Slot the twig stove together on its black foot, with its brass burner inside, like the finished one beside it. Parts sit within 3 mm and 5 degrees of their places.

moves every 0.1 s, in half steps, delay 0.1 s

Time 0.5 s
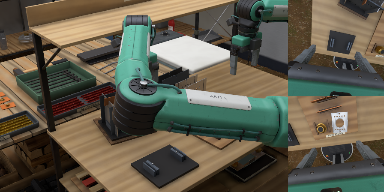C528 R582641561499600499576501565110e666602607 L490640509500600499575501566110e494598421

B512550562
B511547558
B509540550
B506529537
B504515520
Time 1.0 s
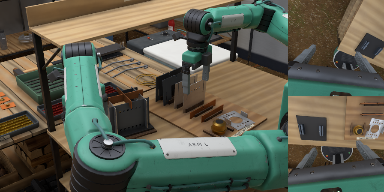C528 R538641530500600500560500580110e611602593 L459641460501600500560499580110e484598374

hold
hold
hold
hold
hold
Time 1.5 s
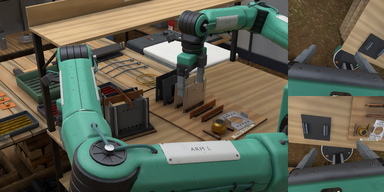C528 R535641528499600499559501581110e603602591 L458640456500600500558500581110e483597367

hold
hold
hold
hold
hold
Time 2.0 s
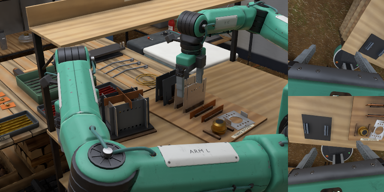C528 R535641527500600499559501581110e602602590 L457640456501600500558500581110e483598367

R503504500 L503504500
R503518500e499522499 L503518500e499520504
R503534500e499538499 L503534500e499538504
R501542501e499546499 L503540500e499546504
R501536501e499542499 L501534501e497540506
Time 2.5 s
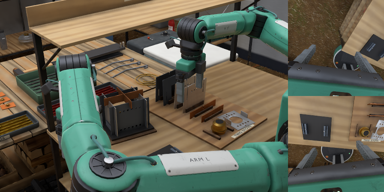C528 R535647527500600499559501581110e602606590 L457646455501600500558500581110e483602367

R503526500e499532499 L503524500e497530506
hold
hold
hold
hold
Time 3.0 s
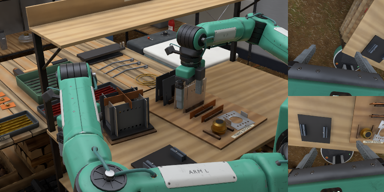C528 R534652527500600500559501581110e602612590 L457651455500600500558500581110e483608367

hold
R516506512500502500500
R532514528500506500500
R546524545500510500500 L504498501
R556532554500512500500
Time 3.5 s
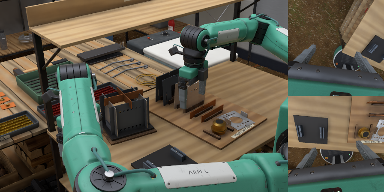C528 R539654531500600500561501579110e606614592 L457651455501600500558500581110e483608367

R563536561500512500500
R567536565500514500500
R569536567500514500500
R567536565500514500500e598518520
R565536566501514499500
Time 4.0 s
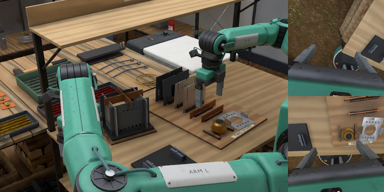C528 R556665549499600499571501571110e630621601 L457651455501600500558500581110e483608367

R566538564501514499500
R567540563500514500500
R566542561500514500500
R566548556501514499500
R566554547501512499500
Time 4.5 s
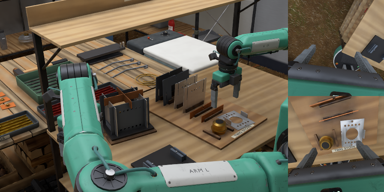C528 R574676567500600500580501560110e658627602 L457651456501600500558500581110e483608367

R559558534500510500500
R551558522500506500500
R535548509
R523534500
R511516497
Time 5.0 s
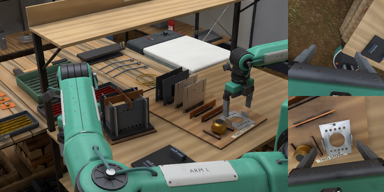C528 R587691574500600500583500555110e676631599 L457651456500600500558500581110e483608367

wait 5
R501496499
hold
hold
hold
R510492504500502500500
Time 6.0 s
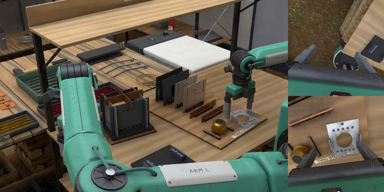C528 R588692573500600500583500555110e678631598 L457651456500600500558500581110e483608367

R519488510
R521490510
R520498508499500501500
R517504511
R516508510
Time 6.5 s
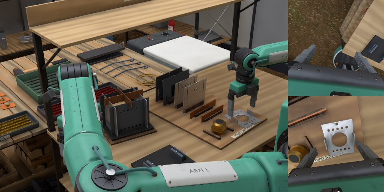C528 R592691575500600499584501555110e683631596 L457651456500600500558500581110e483608367

R511506505
R504502501
hold
hold
R501508499
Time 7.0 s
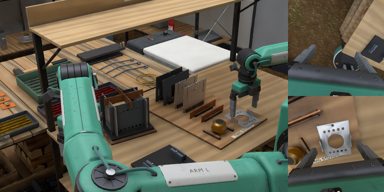C528 R594692577500600499584501555110e685631595 L457651456500600500558500581110e483608367

R500516500500500497500
R500524500
R501528499
R503526497
R501518499
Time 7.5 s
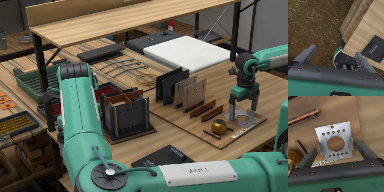C528 R594698577501600499584500555110e684632596 L457651456500600500558500581110e483608367

R500508500
hold
hold
R501498499501500501472
hold
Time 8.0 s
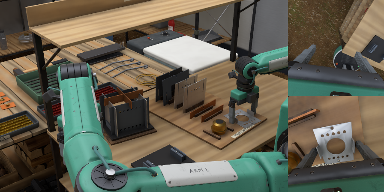C528 R594700577501600499584500555110e684633596 L457651456500600500558500581110e483608367

hold
hold
R501496499
R501484499
R501472499
R501464499e499486501
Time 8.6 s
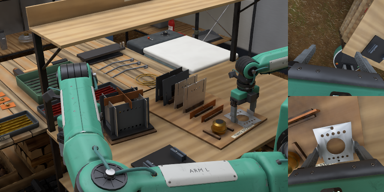C528 R594699577500600500584500555092e684632596 L457651456500600500558500581110e483608367

R501462499
R500474500
hold
R501498499
hold
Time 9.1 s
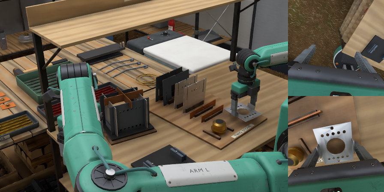C528 R594693577500600500584500555092e685630596 L457651456500600500558500581110e483608367

hold
hold
R490486487500508500500
R477472475500516500500
R463462461500524500500
R451460450500530500500
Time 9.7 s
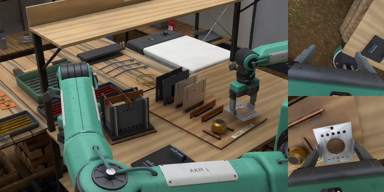C528 R591690575501600499587500550092e681630597 L457651456500600500558500581110e483608367

R444462443500534500500
R440468439501536501500e404492518
R437476439501536501500e396492513
R434484439500536500500e394498509
R433490437500536500500e391498503
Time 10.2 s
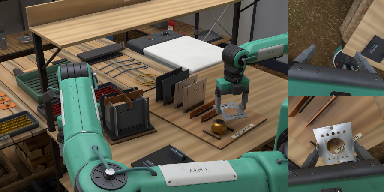C528 R575682560501600500598499519092e658629602 L457651456500600500558500581110e483608367

R433496437501536501500
R431500436501536501500
R430502437499536501500
R431506439499536501500
R433508440501536501500
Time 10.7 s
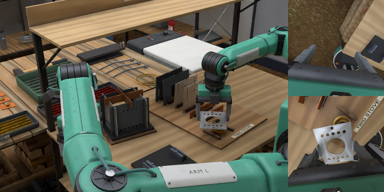C528 R556681542501600499599499485092e628629601 L457651456500600500558500581110e483608367

R431508439501536501500e402504466
R431508439500536503500e410502463 Le499496504
R434508439500536503500
R434508439500536500500
R434510442500536500500
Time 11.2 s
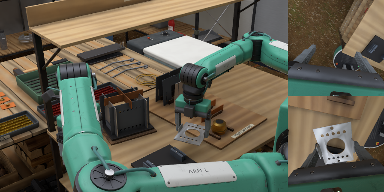C528 R536684525500600500587499451092e602631591 L457651456500600500558500581110e483608367

R434508442501536501500
R438508443501534501500
R444506449500530503500
R457504461499524501500
R473502474499516501500
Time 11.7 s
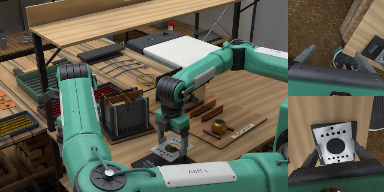C528 R518687509501600500567499426092e582633577 L457651455501600500558500581110e483608367

R489500489
R499498499501502501500
hold
R503496500500500500500
R503498500
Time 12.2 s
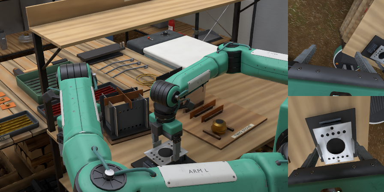C528 R514688506500600500561500421092e578634574 L457651455501600500558500581110e483608367

R500504503499500501500
R497512506
R499512504
R501510501500500503500
R503510500
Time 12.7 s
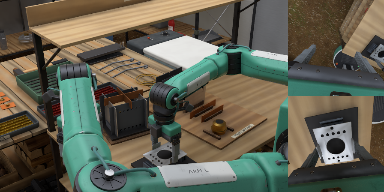C528 R513691507500600499561499421092e578635574 L457651455501600500558500581110e483608367

R503512500
R503512500
R503510500
hold
hold
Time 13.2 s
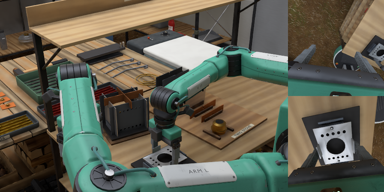C528 R513694507499600499561500421093e579637574 L457651455501600500558500581110e483608367

R503502500500500500513
hold
hold
hold
R503486500
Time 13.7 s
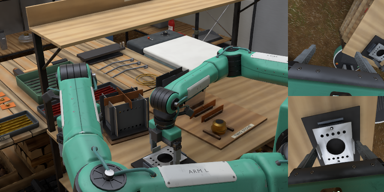C528 R513695507499600499561499421106e579637574 L457651455501600500558500581110e483608367

R501466501
R503452503
R509450506
R521452518500500500466
R540456533500498500500
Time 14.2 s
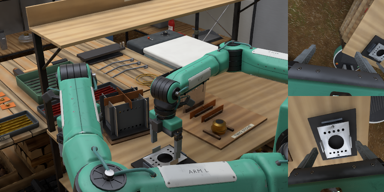C528 R514685507499600499561500421106e579633575 L457651455501600500558500581110e483608367

R560462550500496500500
R576472563
R582484568501498499500
R585496571501496499500
R585506571e598502554
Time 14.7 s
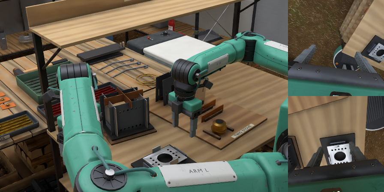C528 R532677523499600500563500422072e595629588 L457651455501600500558500581110e483608367

R585514571499496499500e604504548
R583518569
R583522569501498499500
R579522568501496499500
R575522564
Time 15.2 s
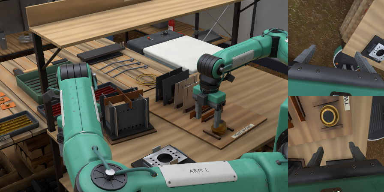C528 R555682542499600500566500424072e625631600 L457651455501600500558500581110e483608367

R564518551
R547512537501498499500
R527506521
R511502508
hold
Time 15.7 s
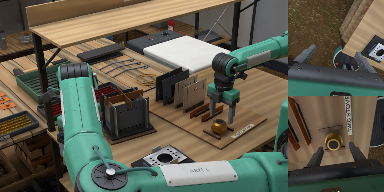C528 R567686553500600500567500426072e646632603 L457651456500600500558500581110e483608367

hold
R497508503499500501500
R493518507
R494528506
R499534501e497508500
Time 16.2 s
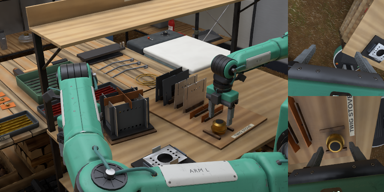C528 R566689554499600499567500426072e647633602 L457651456500600500558500581110e483608367

R501532499
R501524499
R501512499
hold
hold
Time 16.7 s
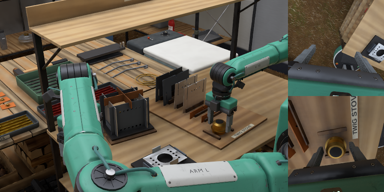C528 R566696554499600499567500426072e646636602 L457651456500600500558500581110e483608367

R501498499500500500468
hold
hold
hold
R503492500
R503478500
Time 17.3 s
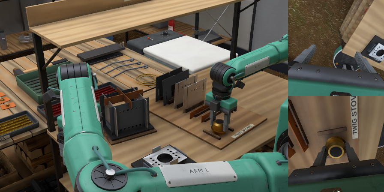C528 R566696554500600499567500426049e646636602 L457651456500600500558500581110e483608367

R500466500
R500462500
R503470500
hold
hold
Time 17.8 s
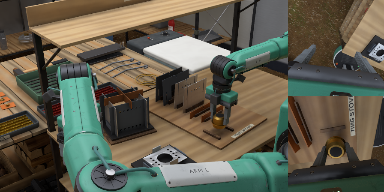C528 R566689554499600499567500426049e647633603 L457651456501600500558500581110e483608367

R501498499
hold
R494498492
R481496479
R464494465
